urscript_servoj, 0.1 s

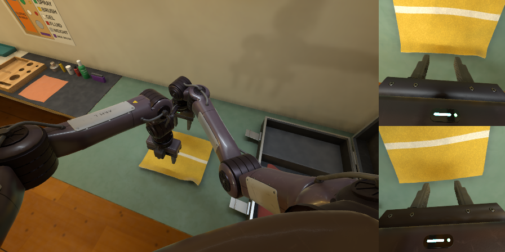R joints 34 -3 1 61 -33 -96 -107, 607 -170 121, 0 0 -100, 64 77 0, 50. L joints 77 -3 -101 63 -74 -8 117, 476 -62 121, 0 0 -100, -64 -77 0, 50. Torso joints 857. Base. Head -20 52. Camera 128 -27 760, 57 -21 -79, -34 -94 0
servoj([0.5907, -0.0468, 0.0240, 1.0709, -0.5799, -1.6702, -1.8593]) # right
rq_move(139) # right
servoj([1.3385, -0.0511, -1.7712, 1.1031, -1.2983, -0.1310, 2.0339]) # left
rq_move(138) # left
set_torso([0.857])
set_base([0.000, 0.000, 0.0000])
set_head([-0.3499, 0.9081])

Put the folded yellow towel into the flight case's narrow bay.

servoj([0.5883, -0.0339, 0.0087, 1.0414, -0.5759, -1.6341, -1.8562]) # right
rq_move(132) # right
servoj([1.3179, -0.0625, -1.7846, 1.0737, -1.2783, -0.1362, 2.0176]) # left
rq_move(131) # left
set_base([0.000, 0.000, 0.0004])
